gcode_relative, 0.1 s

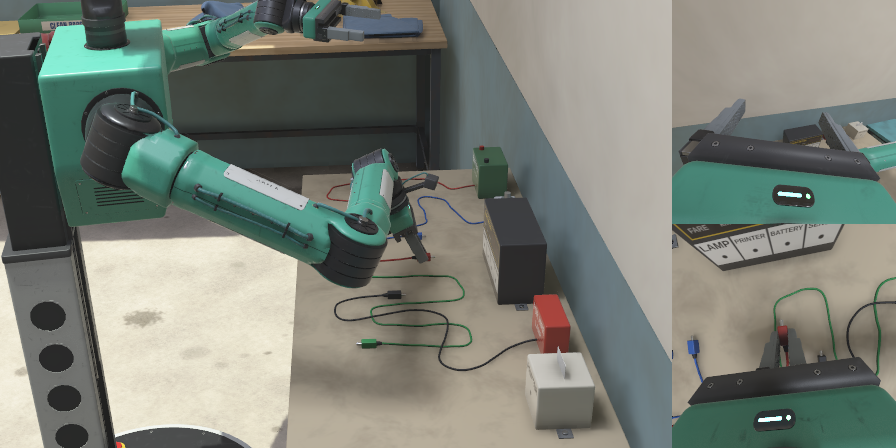R 618 -51 66, 43 -6 -90, -14 -99 0, 13. L 563 194 480, 88 -47 -7, -47 -87 -12, 110. Camera 198 -1704 993, 13 88 -45, 99 -17 -4

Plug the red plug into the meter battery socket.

T1 G91 G1 X16.2 Y-9.9 Z-4.8 A0.0 B0.0 C0.0 S0.0
